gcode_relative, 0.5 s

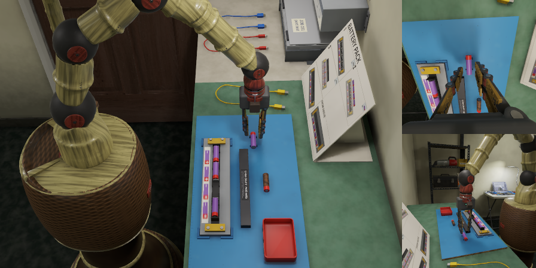R 541 180 73, 0 0 -100, 100 6 0, 33. Camera 557 -970 1320, -11 67 -74, 99 10 -6

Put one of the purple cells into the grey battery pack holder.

G91 G1 X0.5 Y1.5 Z-13.8 A-0.1 B0.1 C0.0 S30.0
